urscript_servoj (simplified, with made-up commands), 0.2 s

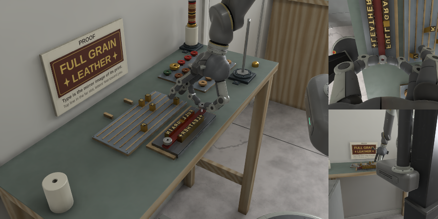R joints 5 14 -9 136 30 32 -28, 462 -28 44, 18 21 -96, 88 -48 6, 18, tips 0 -23 158, 30 99 174, 0 18 160, -30 107 171. Torso joints 803. Base. Camera 333 833 631, 23 -79 -57, -97 -26 -3
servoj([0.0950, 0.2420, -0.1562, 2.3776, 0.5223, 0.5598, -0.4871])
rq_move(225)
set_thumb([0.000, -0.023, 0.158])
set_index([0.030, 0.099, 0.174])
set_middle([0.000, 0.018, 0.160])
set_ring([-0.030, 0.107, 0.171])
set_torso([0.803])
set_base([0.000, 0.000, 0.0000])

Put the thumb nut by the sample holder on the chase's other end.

servoj([0.1014, 0.2539, -0.1510, 2.3749, 0.5363, 0.5521, -0.4989])
rq_move(250)
set_thumb([0.000, -0.020, 0.157])
set_index([0.030, 0.099, 0.173])
set_middle([0.000, 0.014, 0.158])
set_ring([-0.030, 0.106, 0.171])
set_base([0.000, 0.000, 0.0002])
